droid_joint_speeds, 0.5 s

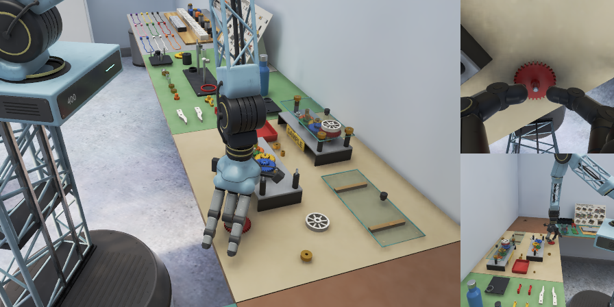R joints -10 49 -22 123 54 17 43, 570 -97 29, -1 -5 -100, -18 -98 5, 23, tips 0 -25 158, 30 125 157, 0 22 160, -30 120 161. Torso joints 558. Base. Camera 670 -787 666, -14 83 -54, 99 17 0

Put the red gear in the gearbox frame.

[0.05, 0.05, 0.06, -0.02, 0.03, -0.05, -0.04, 0.93, 0.000, 0.009, -0.001, 0.000, 0.000, 0.000, 0.000, -0.016, 0.000, 0.000, 0.004, -0.004, 0.000, 0.000, 0.000, 0.000]
